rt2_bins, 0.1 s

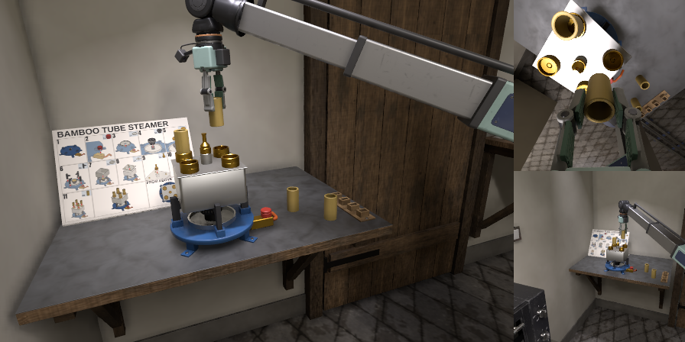R 729 -523 342, -1 0 -100, -74 -68 0, 35. Base. Camera 891 293 430, -29 -90 -31, -95 32 -5

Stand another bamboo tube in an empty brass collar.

0 142 139 130 128 128 128 255 128 128 128
